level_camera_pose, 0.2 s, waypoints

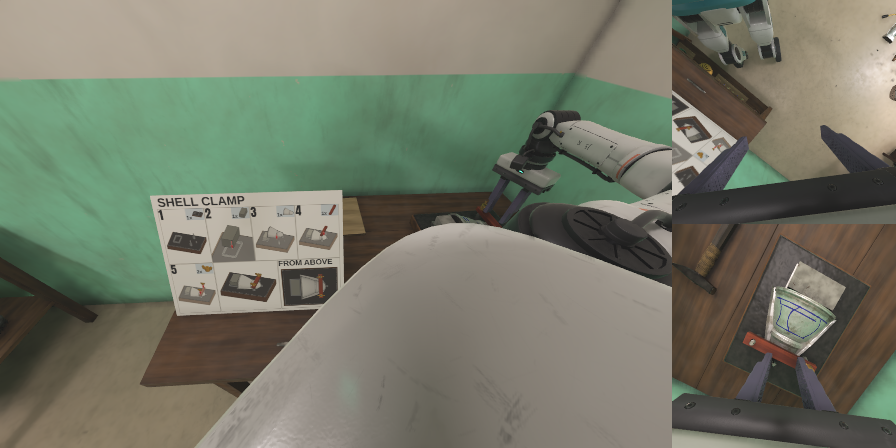R 484 446 507, 0 100 0, -42 0 91, 43. L -425 252 9, 0 100 0, -62 0 -79, 128. Base. Head -52 44. Camera 560, 0 69 72, 100 0 0
R621612377500600500458500591043 L394563252500600500438500421128 B500500500 E500500

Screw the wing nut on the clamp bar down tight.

R617612379500600500450500586043
